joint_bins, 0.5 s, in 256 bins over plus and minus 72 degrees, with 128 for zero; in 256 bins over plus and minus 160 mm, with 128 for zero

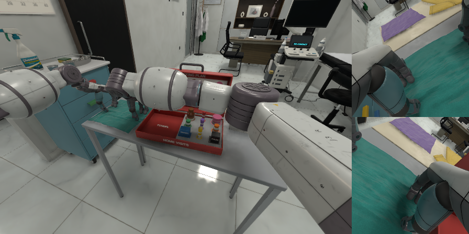R joints 120 9 -87 78 47 -92 92, 886 118 21, 0 0 -100, 91 -41 0, 40, tips 20 26 154, 30 87 154, 6 86 154. L joints 118 43 -80 63 98 -55 -16, 979 295 21, -3 -11 -99, -84 53 -3, 39, tips 22 -27 153, 30 -86 155, 6 -87 154. Torso joints 277. Base. Head -6 36. Camera 264 -9 441, 80 -9 -59, -11 -99 0

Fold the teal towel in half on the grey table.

128 128 128 128 128 128 128 50 129 133 127 128 122 128 128 122 128 128 128 128 128 128 128 128 54 127 124 128 128 134 128 128 134 128 128 128 128 128 128 128
